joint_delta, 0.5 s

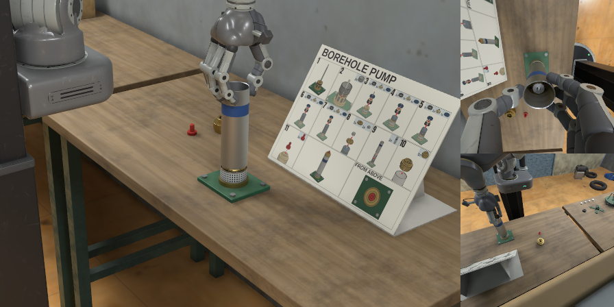R joints -42 55 -89 131 38 81 80, 396 -181 233, -2 0 -100, -99 10 2, 53, tips 0 -36 176, 30 26 177, 0 40 178, -30 26 177. Torso joints 795. Base. Camera -523 -1358 806, 55 71 -44, 80 -60 2

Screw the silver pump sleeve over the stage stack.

R516585464497514609751486t500523493i500495499m500475493r500494499 B500500500
